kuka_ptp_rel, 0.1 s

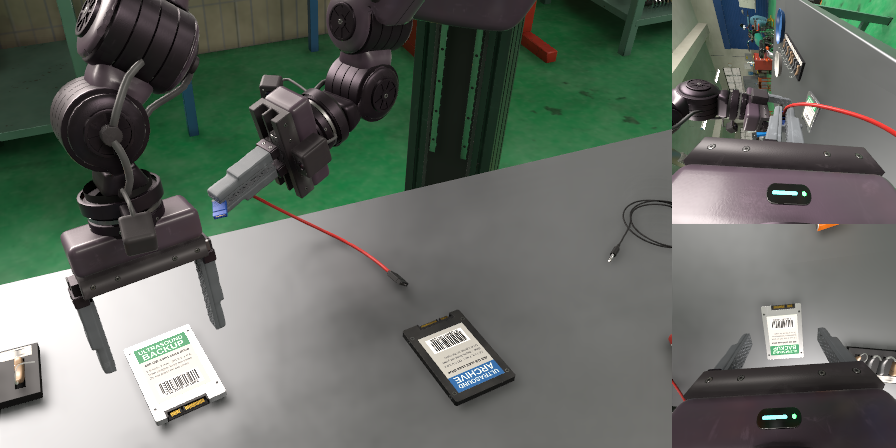R joints 102 2 -131 42 -52 39 -90, 697 -65 59, 14 21 -97, 81 -58 -1, 95. L joints 122 -11 -139 111 -37 -62 95, 549 -81 115, 90 -36 -24, -21 12 -97, 5. Torso joints 633. Camera 1036 267 560, -70 -32 -64, -41 91 0

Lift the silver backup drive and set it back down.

L: GRIP(0.1)
